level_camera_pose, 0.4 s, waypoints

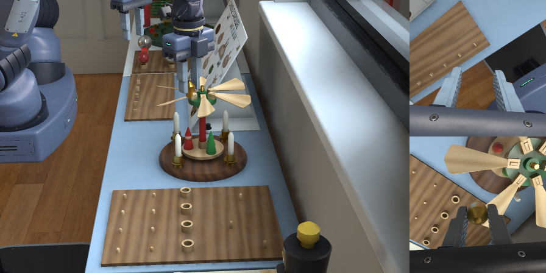R -38 507 1280, 0 100 0, 73 0 68, 25. L -195 491 1619, 0 100 0, -60 0 -80, 40. Base. Camera 743, 0 44 90, 100 1 0
R491627570500600500573500568025 L451623655500600500440500420040 B500500500

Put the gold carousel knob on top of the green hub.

R497625590500600500527500596019
